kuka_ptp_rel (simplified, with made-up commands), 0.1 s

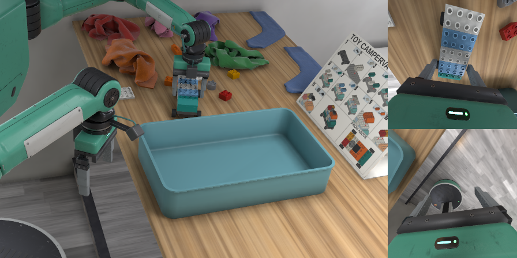R joints 104 48 -88 114 -76 98 -113, 505 -205 227, 0 0 -100, 0 -100 0, 110. L joints 90 72 -94 105 -91 86 -39, 535 439 73, -1 0 -100, 95 31 -1, 77. Torso joints 570. Base. Camera 891 -1080 1025, -17 80 -57, 96 27 10

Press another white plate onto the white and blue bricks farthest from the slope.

R: PTP_REL {A1 -0.01, A2 0.04, A3 0.00, A4 0.05, A5 -0.01, A6 -0.02, A7 0.01}
L: PTP_REL {A1 0.31, A2 0.05, A3 0.23, A4 0.18, A5 0.21, A6 0.49, A7 0.13}
